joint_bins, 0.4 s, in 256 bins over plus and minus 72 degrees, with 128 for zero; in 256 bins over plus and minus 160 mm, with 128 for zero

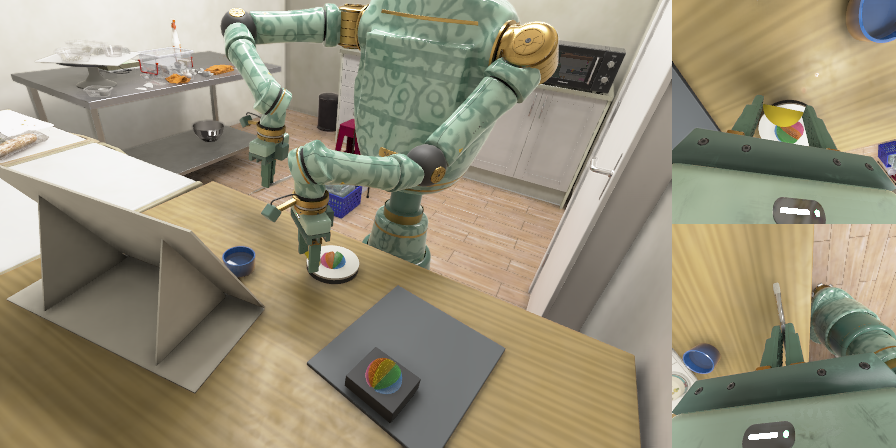R joints 91 40 -114 111 -129 85 123, 401 -191 107, 3 -8 -100, -95 -32 -1, 6. L joints 39 -15 -12 67 125 133 -58, 508 67 63, 0 0 -100, -45 -89 0, 56. Torso joints 450. Base. Camera 967 501 554, -66 -53 -54, -66 75 7

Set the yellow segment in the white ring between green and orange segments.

122 131 134 124 127 138 169 0 127 127 124 116 143 107 152 126 129 128 128 128
